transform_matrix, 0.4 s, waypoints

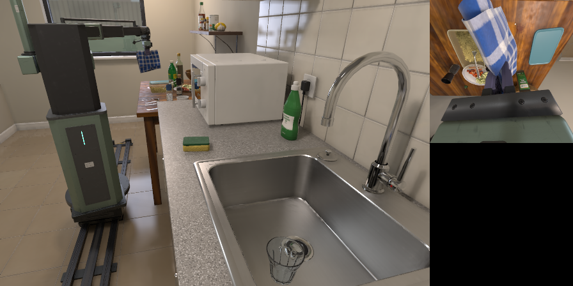R 592 -574 1104, 0 0 -100, 100 -1 0, 7. Base. Camera -1755 -118 1314, 82 -39 -42, -43 -90 0
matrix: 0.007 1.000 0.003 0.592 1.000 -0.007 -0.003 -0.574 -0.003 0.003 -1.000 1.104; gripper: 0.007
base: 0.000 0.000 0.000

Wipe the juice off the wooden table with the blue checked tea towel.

matrix: 0.005 1.000 0.015 0.591 1.000 -0.005 0.001 -0.573 0.001 0.015 -1.000 1.105; gripper: 0.005
base: 0.030 -0.006 0.007
